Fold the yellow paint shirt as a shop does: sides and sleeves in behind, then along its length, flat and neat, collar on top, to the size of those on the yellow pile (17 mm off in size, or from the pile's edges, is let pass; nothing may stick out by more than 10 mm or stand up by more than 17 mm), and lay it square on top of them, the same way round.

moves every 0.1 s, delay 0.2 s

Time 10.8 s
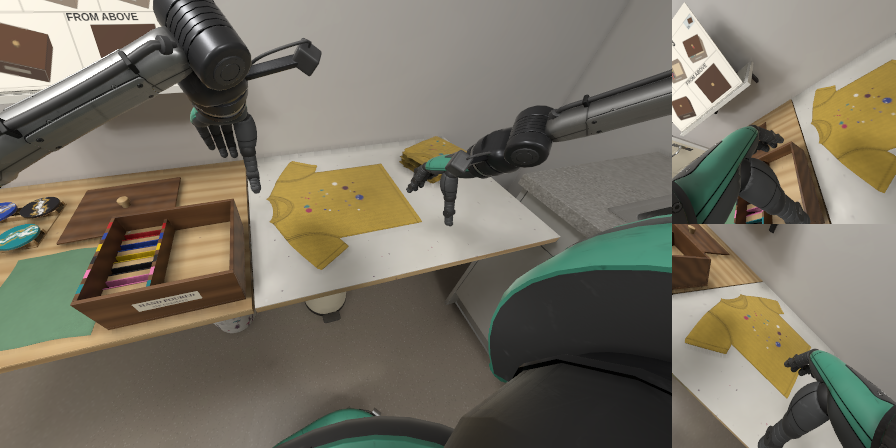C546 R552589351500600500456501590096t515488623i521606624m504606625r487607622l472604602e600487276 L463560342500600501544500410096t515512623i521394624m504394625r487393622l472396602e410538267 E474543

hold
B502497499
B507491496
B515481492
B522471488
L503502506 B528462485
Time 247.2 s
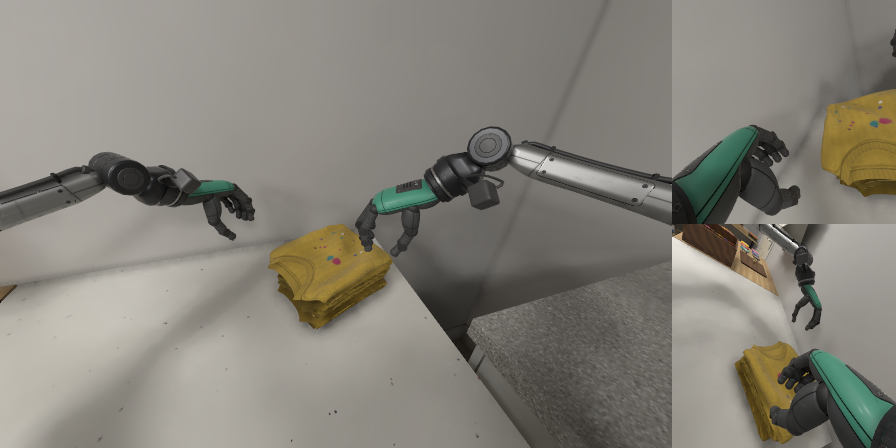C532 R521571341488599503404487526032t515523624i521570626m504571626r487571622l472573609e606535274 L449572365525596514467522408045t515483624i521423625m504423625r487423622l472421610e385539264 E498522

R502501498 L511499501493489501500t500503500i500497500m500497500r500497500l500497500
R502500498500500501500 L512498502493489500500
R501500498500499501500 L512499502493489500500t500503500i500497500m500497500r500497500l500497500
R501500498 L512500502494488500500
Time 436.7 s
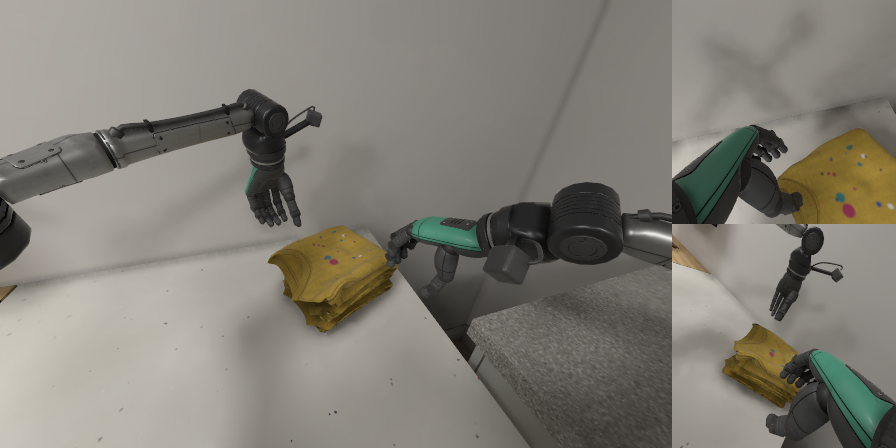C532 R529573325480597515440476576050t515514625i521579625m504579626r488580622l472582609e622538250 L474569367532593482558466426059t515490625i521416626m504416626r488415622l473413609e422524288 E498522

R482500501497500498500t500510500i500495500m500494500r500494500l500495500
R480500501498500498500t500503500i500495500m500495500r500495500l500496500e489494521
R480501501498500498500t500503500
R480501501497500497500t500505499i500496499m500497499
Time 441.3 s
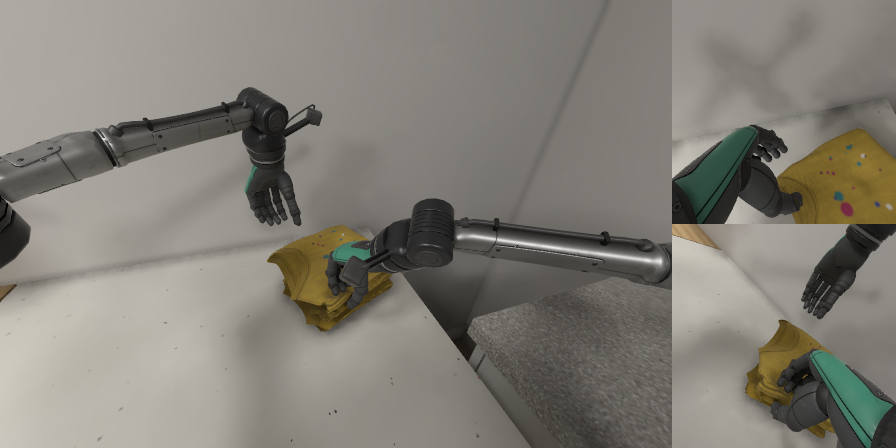C532 R504588329490599502439492579022t515528625i521566625m504565626r488567622l472569609e603539277 L475569366532593482558466426059t515490625i521416626m504416626r488415622l473413609e422524288 E498522

R500493500508500506500t500496500i500503500m500504500r500503500l500503500
R499494501506500505500t500498500i500502500m500502500r500502500l500502500
R498496502t500495500i500505500m500505500r500505500l500505500
R498497503t500498500i500502500m500501500r500502500l500502500
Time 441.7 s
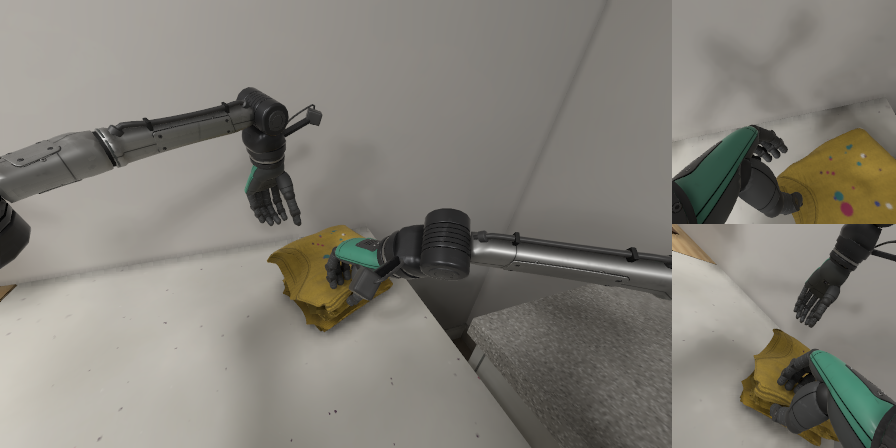C532 R503586329482598512440479577030t515524625i521569626m504570626r488570622l472572609e606541274 L475568366532593482558466426059t515490625i521416626m504416626r488415622l473413609e422524288 E498522

R498498503499500499500t500494500i500506500m500505500r500506500l500506500
R498499503t500498500i500501500m500501500r500501500l501501500
R498499503499500499500t500494500i500506500m500506500r500506500l501506500
R497500502t500499500i500501500m500501500r500501500l500501500
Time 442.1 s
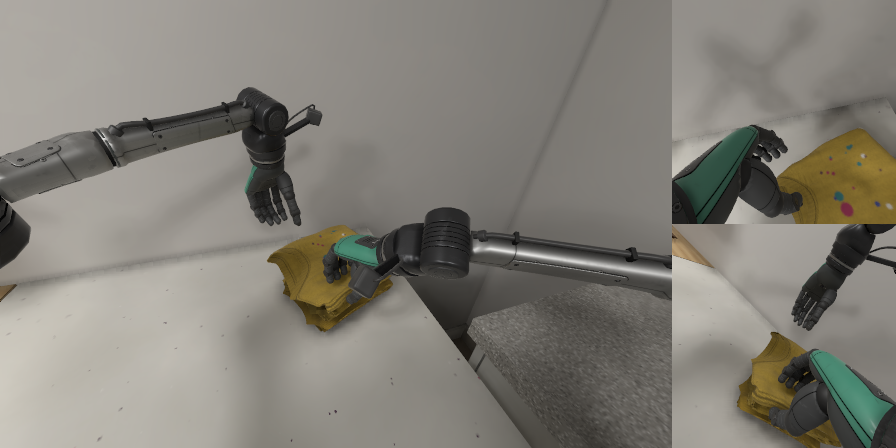C532 R502585330482598512440480577039t515520625i521574626m504574626r488575622l472577609e605540275 L475568366532593482558466426059t515490625i521416626m504416626r488415622l473413609e422524288 E498522

R498500503499500499500t500494500i500506500m500506500r500506500l500506500
R498501503498500499500t500498500i500501500m500501500r500501500l500501500
R498501503t500493500i500506500m500506500r500506500l500506500
R497502502499500499500t500499500i500501500m500501500r500501500l500501500
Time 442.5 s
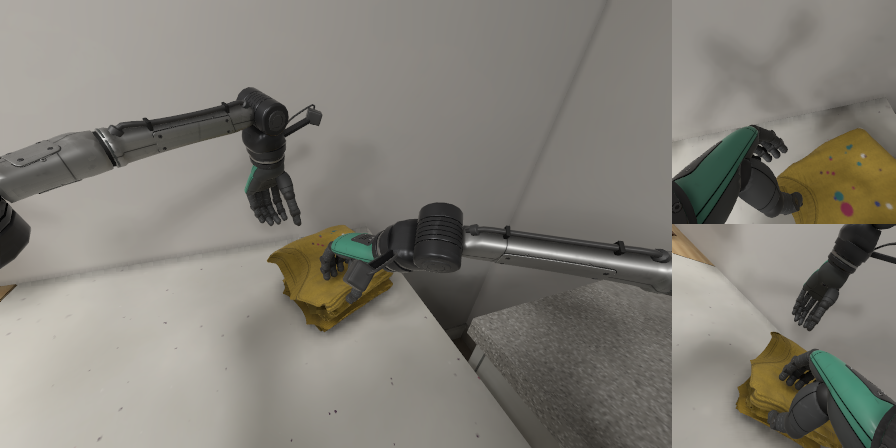C532 R501585332484598510439482578048t515515625i521579626m504579626r488579622l473581609e604540276 L475568366532593482558466426059t515490625i521416626m504416626r488415622l473413609e422524288 E498522

R498503502498500498500t500494500i500506500m500506500r500506500l500506500
R498504502497500498500t500498500i500502500m500502500r500502500l500501500
R498504503496500497500t500494500i500506500m500506500r500506500l500505500
R498505502495500496500t501498500i500502500m500502500r500502500l500501500
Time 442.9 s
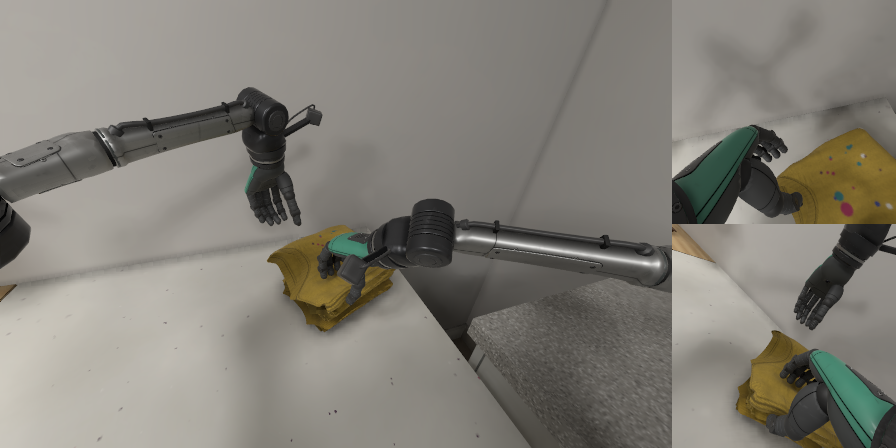C532 R501586333485599507439485578057t514511625i521583626m504583626r487584622l472586610e602540278 L475568366532593482558466426059t515490625i521416626m504416626r488415622l473413609e422524288 E498522

R498505502494500495500t501497500i500502500m500503500r500502499l500502500e490493508
R498505502494500495500t500501500i500499500m500499500r500499499l500499500
Rt500504500r500494500l500494500
R499501501498500498500t500501500m500498500r500498500l500499500
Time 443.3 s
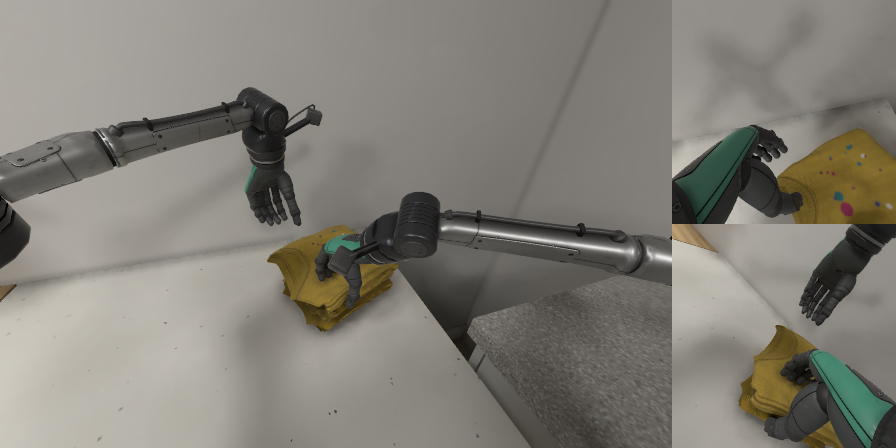C532 R500589333492600499438496579063t515508625i521586626m504586626r487586621l472588609e598538281 L475568366532593482558466426059t515490625i521416626m504416626r488415622l473413609e422524288 E498522

R499500502t500501500r500496500l500497500
R498500502500500500500t500507499i500496499m500497499r500497500l500497500
R497500502t500504500i500496500m500495500
R498499502t500504500i500495500m500495500r500497500l500497499
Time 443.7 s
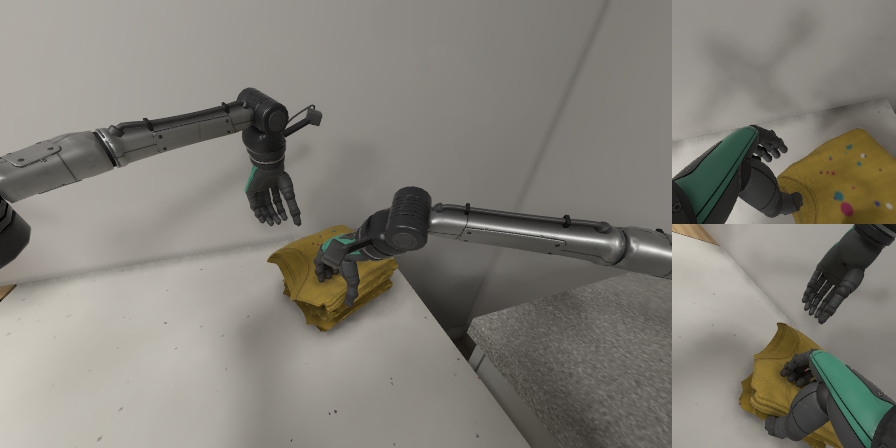C532 R500589334493600497438498579057t515512625i521584625m504583625r488581621l472583610e597538282 L475569366532593482558466426059t515490625i521416626m504416626r488415622l473413609e422524288 E498522

R498499502t500501500i500499500m499500500r500496500l500497500
R498499503t500510499i500495500m500498500r500496500l500497500
R498500503499500499500t501518497i500491499m500496499r500497500l500497500
R498500502t501522496i500488499m501493499r500497500l500497500
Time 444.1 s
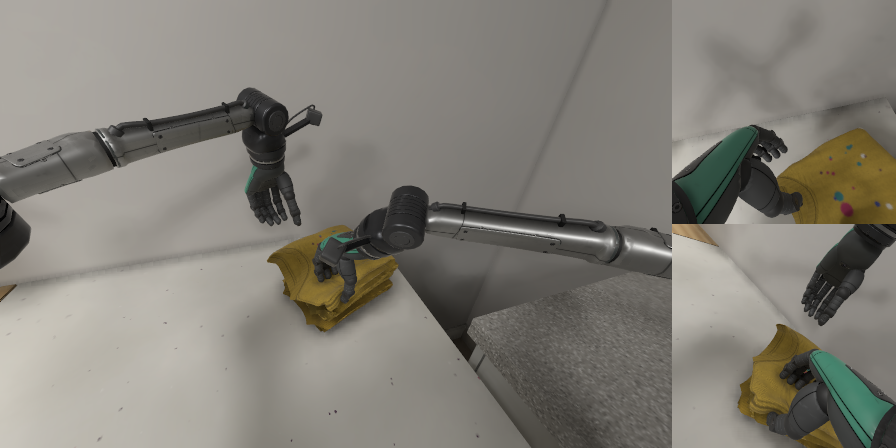C532 R499589335493600497438498579043t515520624i521578625m504579625r488576622l472578609e596538283 L475569366532593482558466426059t515490625i521416626m504416626r488415622l473413609e422524288 E498522

R498499502t501517496i500489498m500493499r500495500l500495500
R498499502t501511497i500491498m500493499r500494500l500494500
R499499501499500499500t500503500i500495500m500494500r500493500l500493500
Rt499496502i500499501l500495500
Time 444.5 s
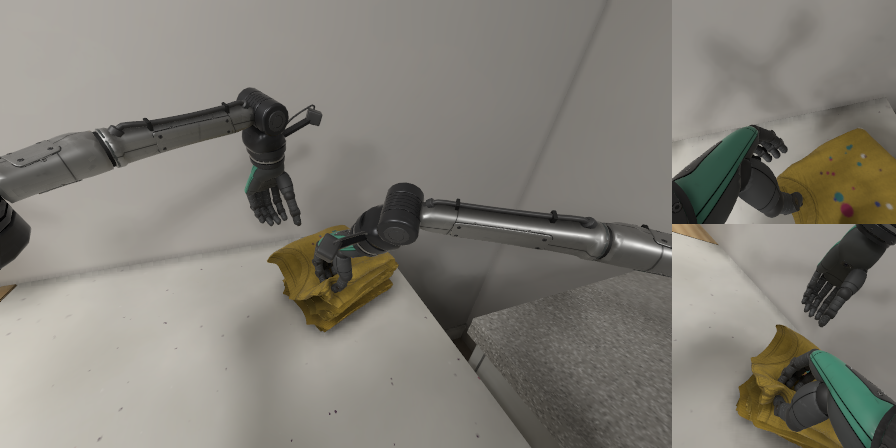C532 R498589336494600497438499579014t517539620i521565623m504571624r488571622l472573609e594538284 L475569366532593482558466426059t515490625i521416626m504416626r488415622l473413609e422524288 E498522

R500500500500500500500t499494503i500501501r500496500l500496500
Rt499495502m500499500r500496500l500496500
Rt500496501
Rt500497501r500497500l501497500
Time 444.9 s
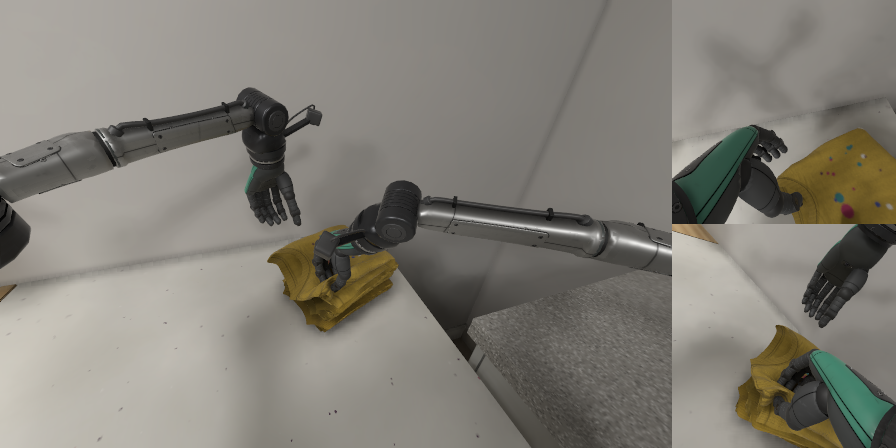C532 R498589336494600496438500579016t515535623i521565624m504567624r488565622l472567609e594538284 L475569366532593482558466426059t515490625i521416626m504416626r488415622l473413609e422524288 E498522

Rt500497501m500500501
Rt500497501i500501501
hold
Rm500499500r500499500
Rl500499500
Rt500503500i500498500m500498500
R500499500t500507498i500496499m500497499
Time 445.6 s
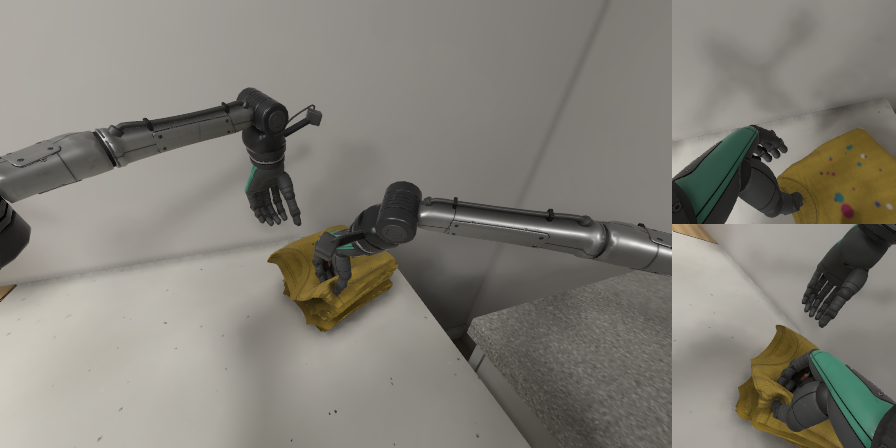C532 R498589336494600496438500579021t515530624i521566625m504567625r488562622l473563609e594538284 L475569366532593482558466426059t515490625i521416626m504416626r488415622l473413609e422524288 E498522

R499499501t501511497i500494498m500496499r500499500
Rt501516495i499491498m500495499l500499500
R499499501t501515495i499492498m500495499r500499500
R499499501t501512496i500493498m500496499r500498500l500498500
R499499501t501511496i500492498m500496499r500498500l500498500
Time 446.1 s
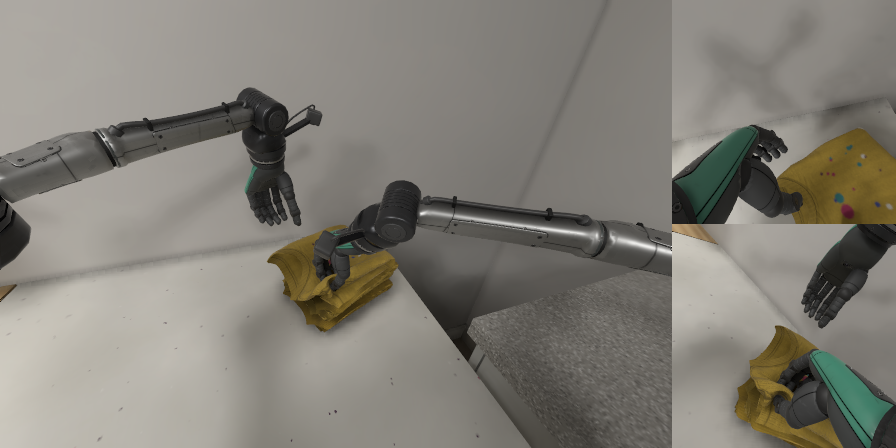C532 R498589337494600496438500579004t516541621i520560624m504562624r488561622l473562609e594538284 L475569366532593482558466426059t515490625i521416626m504416626r488415622l473413609e422524288 E498522

R499500501t501512496r500498500l500498500
R499500501t501512495i499491497m500496499r500498500l500498500
Rt501513495m500496499r500498500l500498500
Ri500490497m500495499r500498500
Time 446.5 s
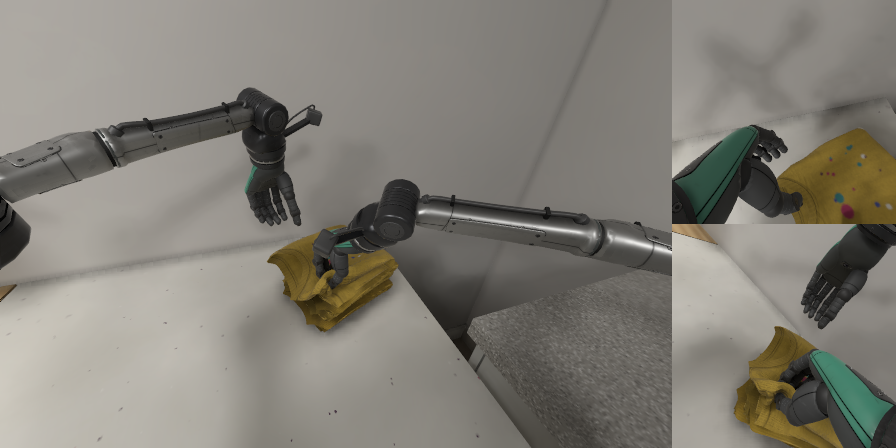C532 R497589337494600496438500579003t516542622i521560625m504561624r488559622l473560609e593538285 L475569366532593482558466426059t515490625i521416626m504416626r488415622l473413609e422524288 E498522

hold
Rt501514495r500498500l500499500
hold
R500499500t501515494i499489496m500495498l500499500
Rr500498500l500499500
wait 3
R499498500
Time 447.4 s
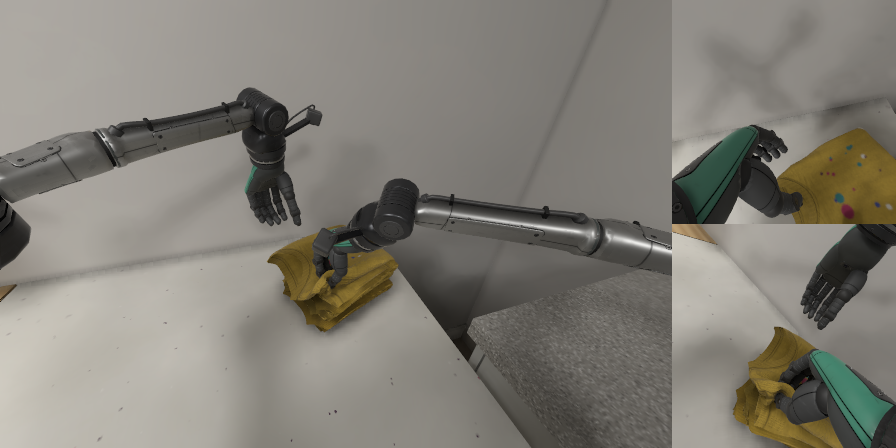C532 R497588337494600496438500579003t516542623i521560625m503559625r487555622l472557609e593538285 L475569366532593482558466426059t515490625i521416626m504416626r488415622l473413609e422524288 E498522

R499497499501500500500
R499496499502500502500
R500496499504500503500
R501496499505500504500
R501496498506500505500
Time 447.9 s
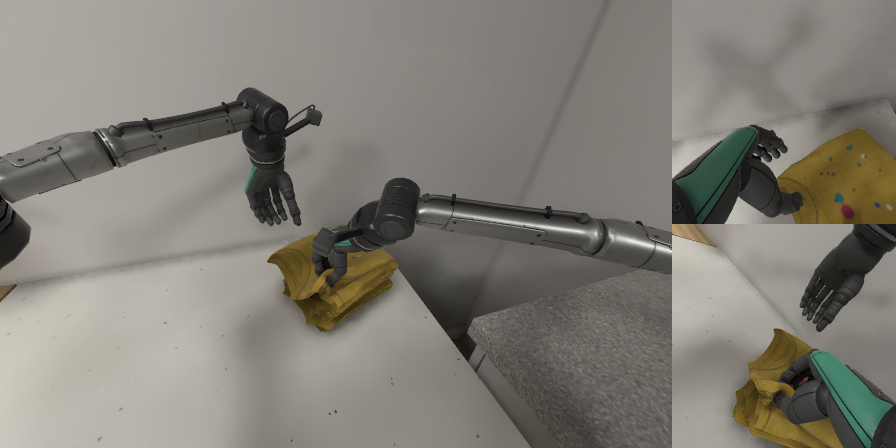C532 R497587337492600499438496579003t516542623i521560625m503559625r487555622l472557609e594538284 L475569366532593482558466426059t515490625i521416626m504416626r488415622l473413609e422524288 E498522

R502497498507500506500
R502498497509500507500
R503499496509500507500
R503499496509500508500
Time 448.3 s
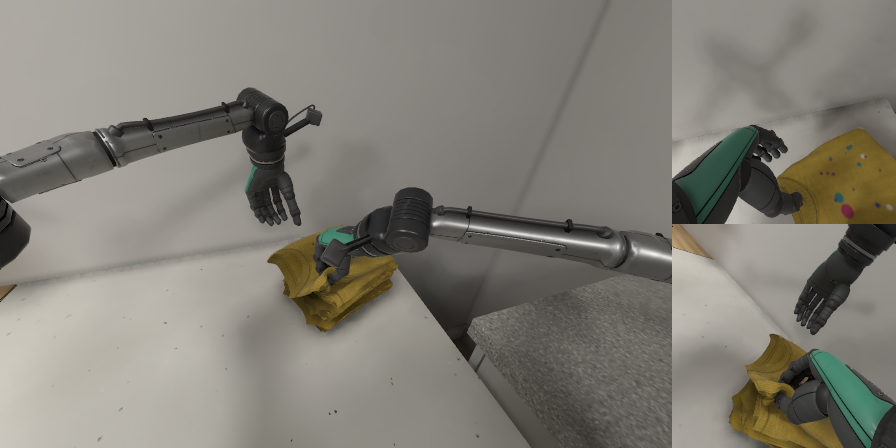C532 R497586337484598509439483578003t516542622i521560625m503559625r487555622l472557609e599540281 L475569366532593482558466426059t515490625i521416626m504416626r488415622l473413609e422524288 E498522

R503499496509500508500
R503500496510500507500
R503500496509499507500
R503501496509499507500
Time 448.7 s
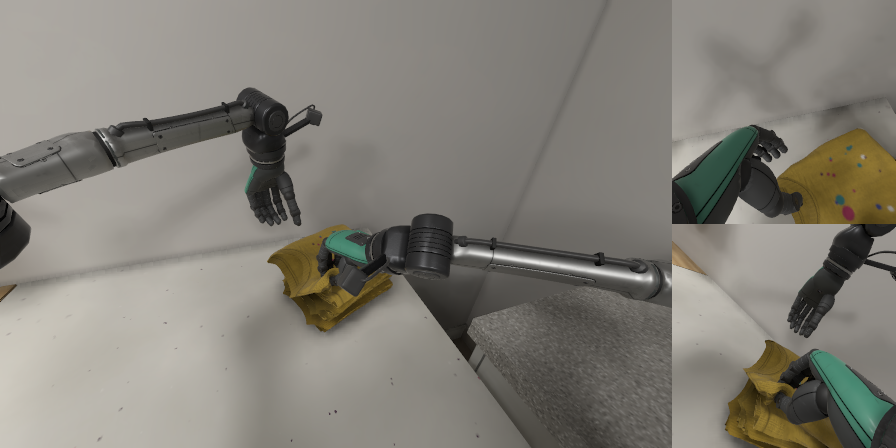C532 R498586336474594522442467574003t516542622i521560625m503560625r487555622l472557609e604544276 L475569366532593482558466426059t515490625i521416626m504416626r488415622l473413609e422524288 E498522

R503501497508500507500
R502501496507501506500
R502500497506500505500e505507492
R502500497505500503500
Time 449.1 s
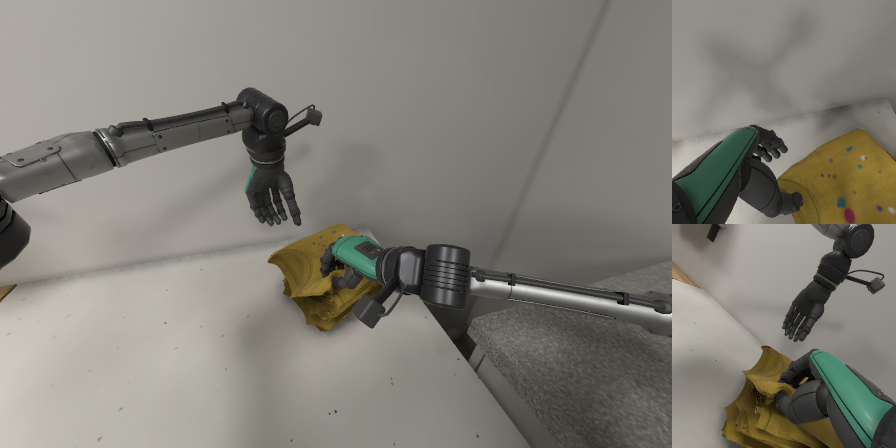C532 R499586335466588532445453570002t516542622i521560625m503560625r487555622l472557609e608550271 L475569366532593482558466426059t515490625i521416626m504416626r488415622l473413609e422524288 E498522

R501500499503500502500
R500500499502500502500
hold
hold
